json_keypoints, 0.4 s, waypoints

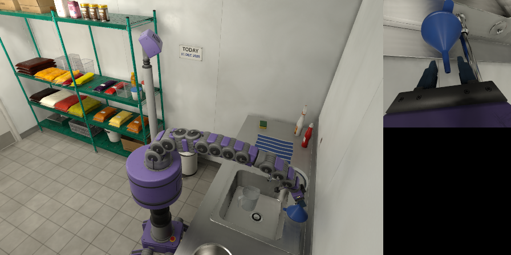R 869 -101 369, 53 8 -85, -14 99 0, 47. Base. Camera 411 -998 1425, -14 81 -57, 99 17 0
{"arm": {"points": [805.8, -109.9, 471.1, 873.6, -133.7, 369.3, 864.3, -67.6, 369.6]}, "base": [0.0, 0.0, 0.000]}

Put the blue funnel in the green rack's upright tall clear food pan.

{"arm": {"points": [816.0, -108.3, 464.8, 884.6, -132.1, 363.6, 875.3, -66.0, 363.8]}, "base": [0.1, 0.0, 0.000]}
